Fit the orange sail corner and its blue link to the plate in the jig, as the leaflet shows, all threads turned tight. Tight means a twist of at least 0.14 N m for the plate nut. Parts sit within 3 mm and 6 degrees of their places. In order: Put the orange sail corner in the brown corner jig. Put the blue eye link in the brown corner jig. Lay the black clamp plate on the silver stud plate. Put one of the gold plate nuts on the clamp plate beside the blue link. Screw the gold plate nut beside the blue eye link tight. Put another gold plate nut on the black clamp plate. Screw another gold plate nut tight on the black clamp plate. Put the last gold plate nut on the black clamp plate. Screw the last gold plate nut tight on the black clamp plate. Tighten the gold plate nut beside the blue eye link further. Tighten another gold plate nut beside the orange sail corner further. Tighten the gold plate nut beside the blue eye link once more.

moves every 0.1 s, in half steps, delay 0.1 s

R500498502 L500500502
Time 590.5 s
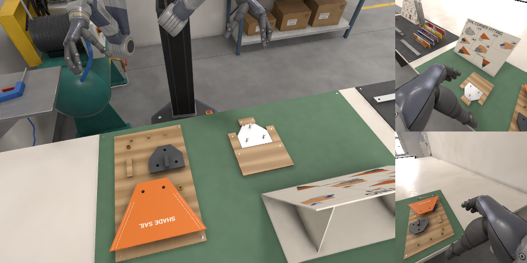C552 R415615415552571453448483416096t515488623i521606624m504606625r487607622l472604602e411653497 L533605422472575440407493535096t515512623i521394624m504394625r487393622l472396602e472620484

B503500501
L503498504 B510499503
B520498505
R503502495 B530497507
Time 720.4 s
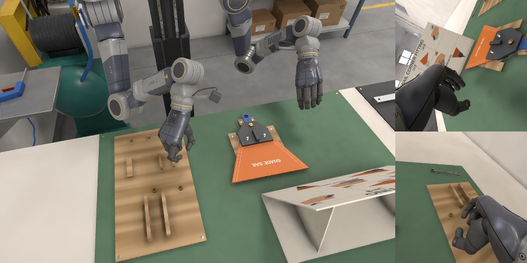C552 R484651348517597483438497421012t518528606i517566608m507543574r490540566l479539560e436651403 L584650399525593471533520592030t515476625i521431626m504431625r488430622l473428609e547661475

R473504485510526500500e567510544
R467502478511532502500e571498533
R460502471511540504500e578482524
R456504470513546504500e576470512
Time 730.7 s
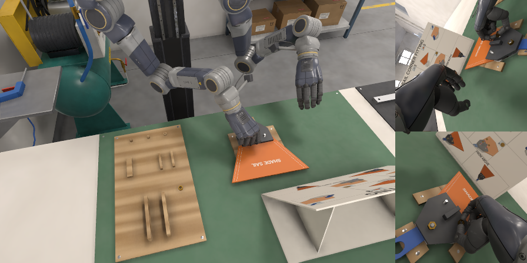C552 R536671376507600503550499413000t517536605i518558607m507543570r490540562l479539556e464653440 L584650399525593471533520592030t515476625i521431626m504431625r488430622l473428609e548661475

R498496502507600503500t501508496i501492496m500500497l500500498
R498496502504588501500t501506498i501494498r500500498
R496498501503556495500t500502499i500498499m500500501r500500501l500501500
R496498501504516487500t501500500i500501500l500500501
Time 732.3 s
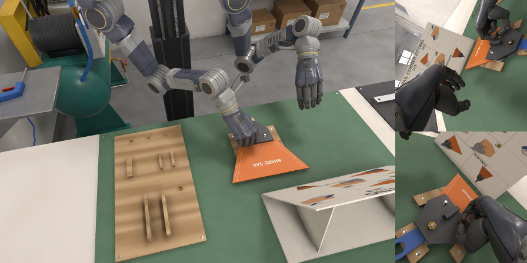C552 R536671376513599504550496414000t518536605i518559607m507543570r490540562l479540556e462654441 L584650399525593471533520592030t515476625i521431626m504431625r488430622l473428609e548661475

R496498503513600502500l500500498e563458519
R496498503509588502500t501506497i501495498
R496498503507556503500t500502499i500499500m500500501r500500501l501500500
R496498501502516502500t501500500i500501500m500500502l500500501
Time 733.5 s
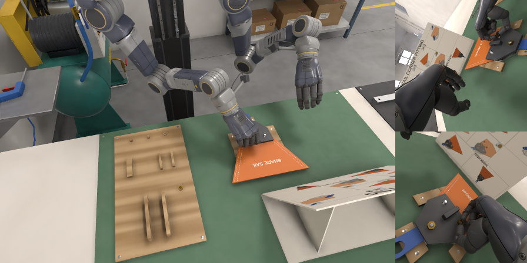C552 R536671375513599503573493432000t518536605i518559606m506543572r490540564l479539558e458656437 L584650399525593471533520592030t515476625i521431626m504431625r488430622l473428609e547661475

R499496504504530499500t502511495i502489494m500500497r500500497l501501498
R502496508511568502500i500491496m500500497r500500497l501501498
R502496510513590502500t502508497i499492496m500500497l500500498e540480529
R504496509513602502500t503506498i501495498m500500497r499500497l500500498
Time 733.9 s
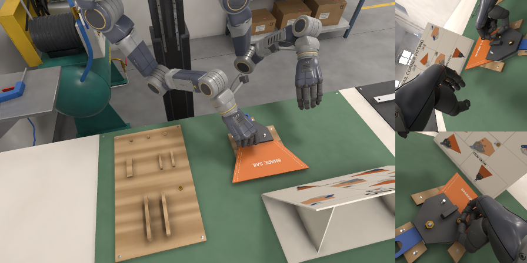C552 R535671375514599504550497413000t516539604i519556606m506543568r491540560l479540555e462654441 L584650399525593471533520592030t515476625i521431626m504431625r488430622l473428609e547661475

R505496507513600504500t503503499i501497499m500500497l500500498
R505496505511588504500t503501500i500499500m500500497r500501498l500501498
R503496506505554503500t503500500i500500501m500501498r500501498
Rt503500500i499501501l500501499
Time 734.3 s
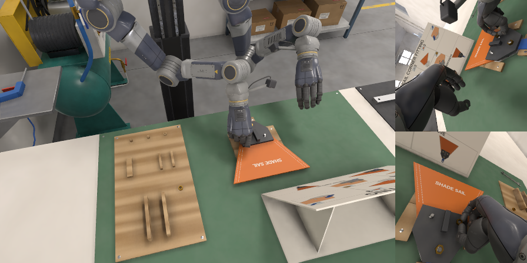C552 R535671376514599504490505401000t516538605i519557606m506543565r490540558l479540553e471648443 L584650399525593471533520592030t515476625i521431626m504431625r488430622l473428609e548661475

Rt503499500i500501500m500501501r499502500l500501500
Ri500501500m500500503r500501502l500500502
Rt501500500r500500502
R502498500500502500500t500501500m500500499r500499500l500499500
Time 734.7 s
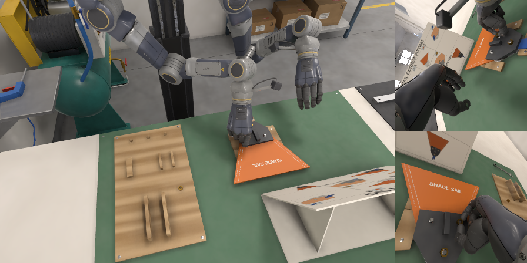C552 R536671376514599503482506402001t517535606i518559607m506544565r490542558l478541553e473647443 L584650399525593471533520592030t515476625i521431626m504431625r488430622l473428609e548661475

R502498500500498498500t499500500l500500499
R500498498496468499500t500499500i500501500
R500498498491434498500t500498500i499503500r500500499
R500498498487412496500t500496501i499504500
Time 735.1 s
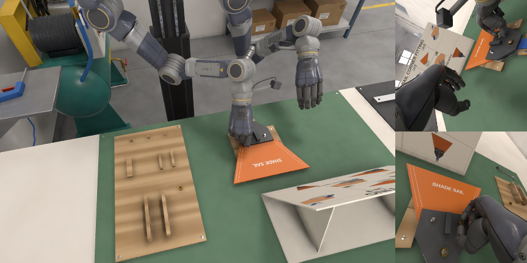C552 R536671376514599504492505400003t516534606i518560608m506544564r490541558l478541553e471648443 L584650399525593471533520592030t515476625i521431626m504431625r488430622l473428609e548661475

R498498500485402497500t501502499i500498499m500499510r500499508l501498507
R498500500485404497500t502508497i501492497m500499508r500500507l501499506
R498498498487416496500t503516492i503485493m500500504r500500503l501500503
R498498500493446497500t501500500i500499500m500501503r500500503l500500502e493502485
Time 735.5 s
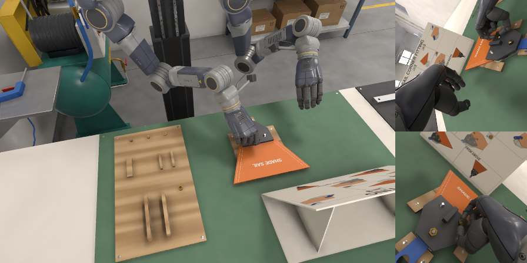C552 R537671375513599503565494424001t517535606i518560607m506543571r490540564l479539558e459656438 L584650399525593471533520592030t515476625i521431626m504431625r488430622l473428609e548661475

R498498502498484498500t501506497i501493497m500501501r500500501l501500500
R499498504504530501500t501513493i502487493m500500498r500501498l500500498
R496500503511568502500t502514492i503487492r500500497l501500497
R496498503513590502500t502513493i503487493r500500497
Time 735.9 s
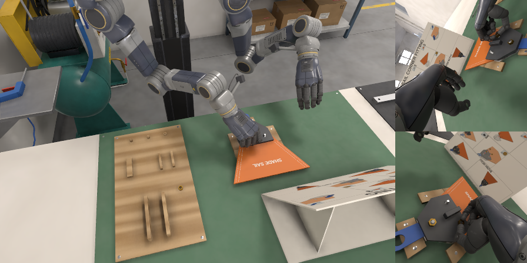C552 R537671375514599503569493428000t517536605i518559607m506544572r490540564l479540558e459656439 L584650399525593471533520592030t515476625i521431626m504431625r488430622l473428609e548661475

R497498505513600504500t502511495i502490495m500500497r500500497l501501498
R499496504513598504500t502509496i498492496m500500497l500500498
R499496504511588504500t502505498i496493497m500500498
R496496503507554503500t501502499i500498499m500500501r500500501l500499501
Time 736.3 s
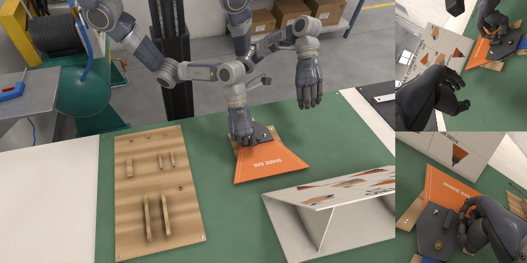C552 R537671376514599504497504400000t515537606i521558607m506543567r490541560l479540554e471647443 L584650399525593471533520592030t515476625i521431626m504431625r488430622l473428609e548661475

R496498501502514500500t501500499i504500500m500500502
R496500499496470499500t501499499i504501499m500500502r500500502
R496500499489432498500t501498499i503503499e458532504
R498498498487410498500t500497500
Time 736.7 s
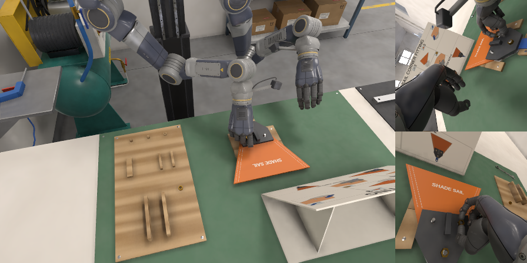C552 R537671376514599503491505400001t516535606i524559607m506543568r490540561l479539555e471648443 L584650399525593471533520592030t515476625i521431626m504431625r488430622l473428609e548661475

R500498500487400496500t501501500i498501500m500500506r500500505l500500504
R500498500487402496500t502509497i494493498m500500504r500500503l500500503
R500498498487416496500t503516493i496487494m500501500r500501500l500501500
R500498500491448498500t504520488i500481489m500500497r500500497
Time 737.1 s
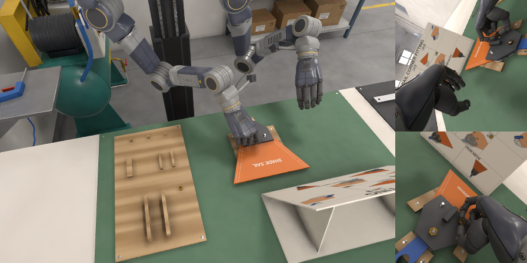C552 R537671376513599504559495419002t517535605i522561607m506543573r490540565l479539558e460655440 L584650399525593471533520592030t515476625i521431626m504431625r488430622l473428609e547661475

R498498500498484498500t503518490i503483490m500500497l501501497
R497498505506528499500t501516491i503485491m500500497r500500497l501501498
R497498505511568502500t501514492i503487492m500500497l501501498
R497500505513592504500t500512493i502488493m500500497r499500497l500500498
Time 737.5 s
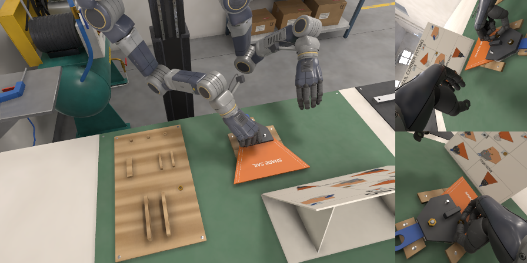C552 R537671375514599503569493428000t518536606i519559607m506544569r491540561l479540555e459655439 L584650399525593471533520592030t515476625i521431626m504431625r488430622l473428609e547661475

R497500505515602503500t500511494i502490495m500500497r499500497l500500498
R497500505515598503500t500510494i502491495m500500497l500500498e562460517
R496498503511586502500t500506497i501494497
R496496503507554503500t501502499i500498499m500500501r500500501l500500501
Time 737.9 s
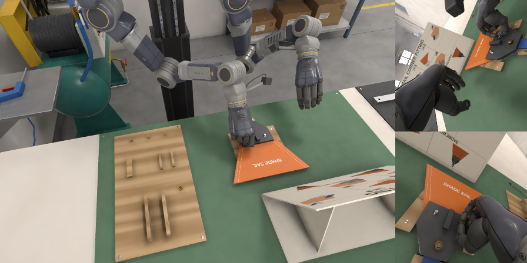C552 R537671376514599504505503400000t516536606i519559606m506544565r490541558l479541553e469650444 L584650399525593471533520592030t515476625i521431626m504431625r488430622l473428609e547661475

R496498501502514502500t501499500i499501500m500500502
R496498499496470499500t501497501i499502500
R496498499489432498500t501497501i499504500
R498500500487410496500
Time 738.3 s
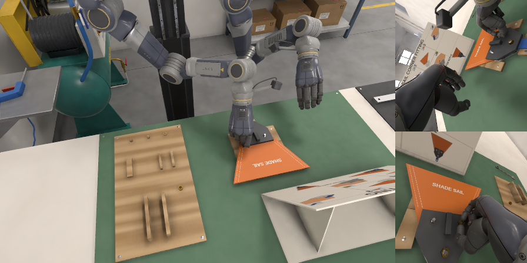C552 R537671376514599503491505400003t517534606i518560607m506544566r490540559l478541554e471648444 L584650399525593471533520592030t515476625i521431626m504431625r488430622l473428609e548661475

R500500500487400496500t500501500i500498501m500500508r500500507l501498506
R500498500487402496500t501508497i501494499m500500507r500500506l501498505
R500496500487414496500t501515492i502487494m500500503r500500502l501499502
R500498500493446497500t503520488i504483489m500500497r500500497l501500497e491502487
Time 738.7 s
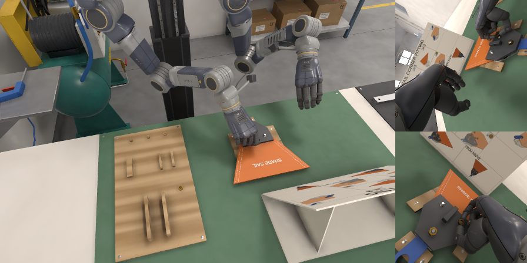C552 R536671375513599503559495419003t517534607i518561608m506543572r490540564l479539558e460655440 L584650399525593471533520592030t515476625i521431626m504431625r488430622l473428609e548661475

R500496502497484496500t502516491i503485491r500500497l501500497
R501496506504530499500t502514492i503487492m500500497r500500497l501501498
R502496510511568502500t503511494i502490495m500500497r500500497l500500498
R504496509513590502500t503507497i501493497m500500497l500500498
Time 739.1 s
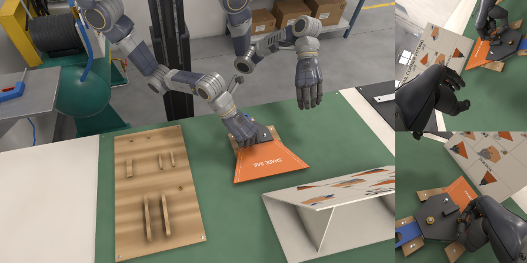C552 R536671375513599504564494423000t516539604i519557606m507543569r490540561l479540555e460655441 L584650398525593471533520592030t515476625i521431626m504431625r488430622l473428609e547661475

R503496507513602502500t502501499i500498499m500500497r500501497l500500498
R505496507511600504500t503499501i500501501m500500497r500501497l500501498
R505496505509588504500t502499500m500500498r500500498
R505496503504554501500t501501500m500500501r500499501l500500501
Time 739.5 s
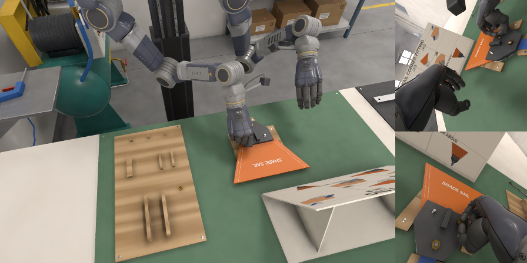C552 R536671376514599504505503400000t515537605i519558606m507543565r490541558l479540553e468650444 L584650399525593471533520592030t515476625i521431626m504431625r488430622l473428609e547661475

R502496502500516500500t500502499i500499499
R500498500496472499500t500501499i500500499
R502498498491434498500t501499499i500502499
R502498498487410498500t501497499i500503499e451536497
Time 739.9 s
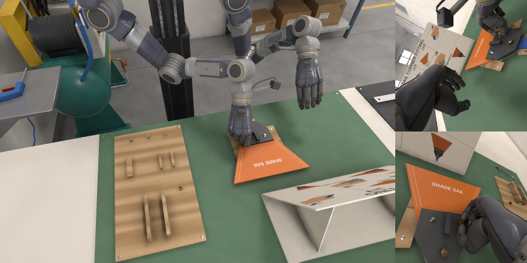C552 R536671376514599504499504400001t515536605i518560607m507543566r490540559l478540554e468650443 L584650399525593471533520592030t515476625i521431626m504431625r488430622l473428609e547661475

R500498500485402499500t503500501i500500501m500500508r500501507l501499506
R498498500485404497500t503506499i500495499m500500507r500501506l501499505
R498498498487414496500t503513495i502489496m500500503r500501502l500500502
R498498498493446497500t503519490i503483491m500500497r500500497l500500498
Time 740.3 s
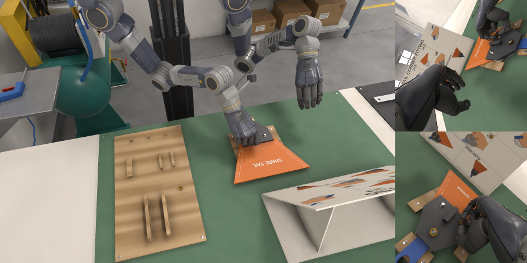C552 R537671376513599503558495419002t517535606i518561607m507543572r490540564l479539558e461655441 L584650399525593471533520592030t515476625i521431626m504431625r488430622l473428609e547661475

R498498500498484498500t502517490i503485491l501500497
R498498502504530501500t502515491i502487492m500500497r500500497l501501498
R497500505511568502500t501512493i501490494m500500497r500500497l501501498
R497500505513592504500t501509495i500492496m500500497l500501498
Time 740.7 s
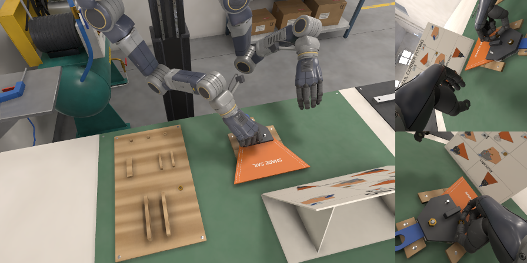C552 R537671375514599503569493428000t517537606i519559607m507543569r491540561l479539556e459655439 L584650399525593471533520592030t515476625i521431626m504431625r488430622l473428609e547661475

R496500503515602503500i501492496m500500497r500501497l500500498
R496500503513600504500m500500497l500500498e563458519
R496500503511588504500t501507496i501494497m500500498
R496498503507554503500t500502499i500499499m500500501r500499501l500500501
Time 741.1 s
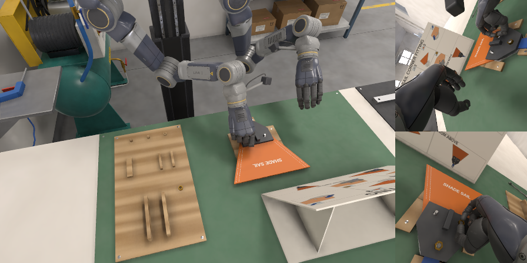C552 R537671376514599503505502400000t517536606i519559607m507543565r491541558l479540553e469650444 L584650399525593471533520592030t515476625i521431626m504431625r488430622l473428609e547661475

R496498501502514502500t501499500i500501500
R496498499498470498500t501498500i500503500
R496498499491432498500t501497500i500504500
R498500500487410498500t500498500i499503500
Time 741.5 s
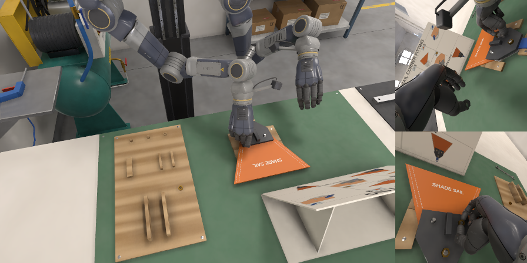C552 R537671376514599503491505400003t517534606i518560607m507543566r491540559l479540554e472647444 L584650399525593471533520592030t515476625i521431626m504431625r488430622l473428609e548661475

R498500500485400497500t500500501i500497501m500500508r499500507l500499506
R500498498487402496500t500505498i500496499l500499505
R500496500489414496500t502513494i502490495m500501504r499501503l500500502
R500498502493446495500t502519489i503485490m500500497r500501498l501501498
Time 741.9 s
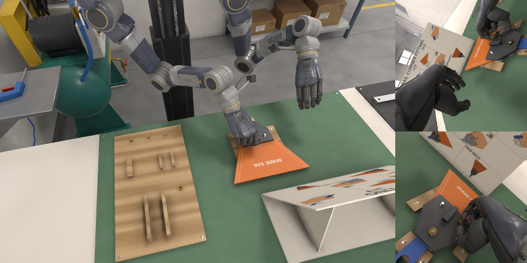C552 R537671375513599504565494424002t517535606i518561607m507543573r490540565l478539559e460655439 L584650399525593471533520592030t515476625i521431626m504431625r488430622l473428609e548661475

R498498502497484496500t502514492i503487493m500500497
R499496504504530499500t502514492i502487493m500500497r500500497l501501498e511494516
R499494504509568502500t502513493m500500497r500500497l500500498
R501496506513590504500t502512494i497488493l500500498
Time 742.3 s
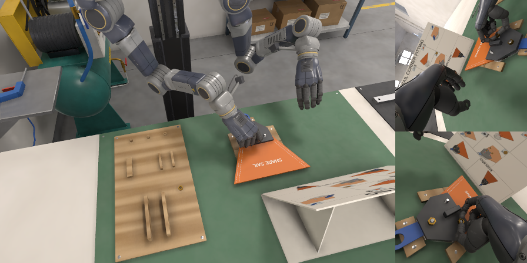C552 R536671375514599504569493428000t517538604i524559606m507543570r490541562l479540556e460655440 L584650399525593471533520592030t515476625i521431626m504431625r488430622l473428609e548661475

R502496508513600502500t503507497i494492496m500500497r500501497l500500498
R499496504511600502500t505504499i494496497m500500497l500501498
R496496503511588504500t505502499i498497498m500500497r500501497l500501498
R496496503507554503500t503501499i498500500m500500497l500501498
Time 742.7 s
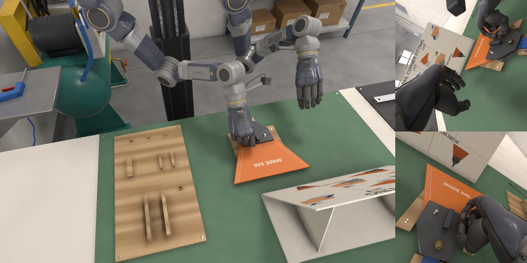C552 R536671376514599503497504400000t517536606i520559607m507543565r490541558l478541553e472647445 L584650399525593471533520592030t515476625i521431626m504431625r488430622l473428609e547661475

Rt502502499m500501499r500501498
R498498500500504500500t501505498i500498499m500502499
Rt501507497i501496498r500501499
Rt501505497
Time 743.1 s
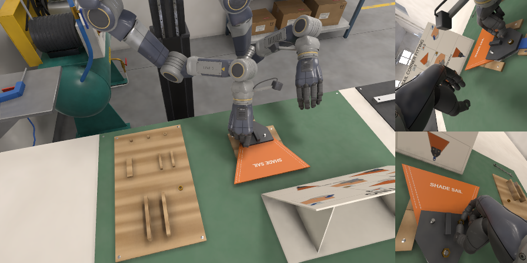C552 R536671376514599503482506402001t519536606i518560607m507545563r490542556l478541551e474646445 L584650399525593471533520592030t515476625i521431626m504431625r488430622l473428609e547661475

R498498498500502500500t500501500i500499500m500499500
R498498498500496500500t500498500i500501500
R498500498496466499500t500497500i499503500r500499500
R498500498491434498500t500497500i499504500
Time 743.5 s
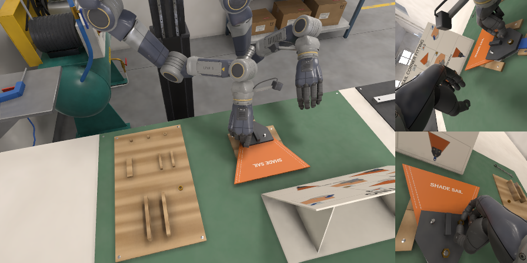C552 R537671376514599503492504400004t518534606i518561607m507544563r490542556l478541551e472647444 L584650399525593471533520592030t515476625i521431626m504431625r488430622l473428609e547661475

R498500498487412496500
R498498500487400496500t499500500i500496501m499500511r500498510l501498508e451534489
R498498500487402496500t500506498i501495499m499500510r500499509
R500498500487416496500t501513494i502489495m500500506r500500505l501499504
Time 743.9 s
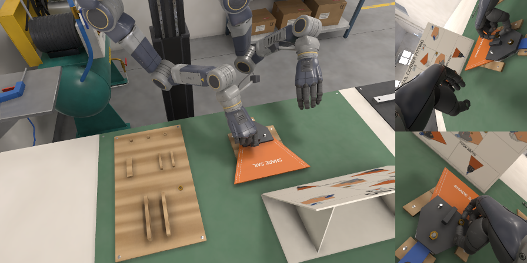C552 R537671376513599504551496414005t518532606i518562608m506543568r491540561l479540555e463654443 L584650399525593471533520592030t515476625i521431626m504431625r488430622l473428609e548661475

R500498502491448498500t502520489i503484489m500500498r500501498l500501498
R498496502498484498500t501514493i502488493
R498496502504528499500t501514493i502488494m500500497r500500497
R499496504510566500500t502511494i501489494m500500497r499500497l500501498
